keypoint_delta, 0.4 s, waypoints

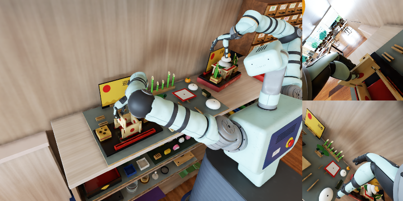R 368 375 895, 0 100 0, -53 0 85, 81, tips 13 -10 103, 18 89 104, 3 90 105. L -124 634 672, -6 100 -3, 77 7 64, 2, tips 12 -32 105, 20 -45 106, 5 -47 105. Base. Camera 1584, 3 62 78, 100 -5 0

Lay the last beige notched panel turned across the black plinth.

R500500500 L501508498495500500502501506t502489497i498506498m500505498 B500500500
